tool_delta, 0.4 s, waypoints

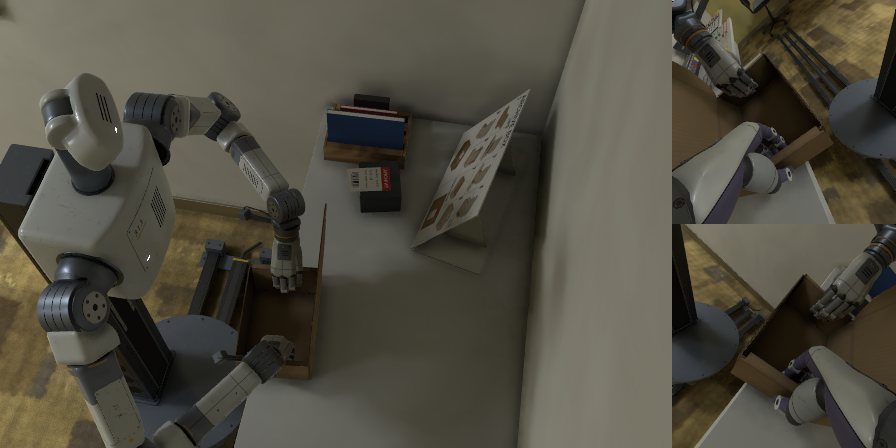R -202 1755 681, -1 98 -18, 9 18 98, 7, tips 15 34 124, 20 56 124, 4 56 123, -12 58 120, -28 56 110. L -180 1744 935, 2 98 19, 9 -19 98, 24, tips 15 -42 123, 21 -81 125, 4 -81 124, -12 -79 121, -27 -81 109. Camera 1793, -2 85 52, 100 3 0

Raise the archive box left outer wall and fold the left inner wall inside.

R500499506501500500493t504529487i501487494m501493498r500500500l500500500 L500499499500500500476t503474487i499514498m500507499r500505500l500502500
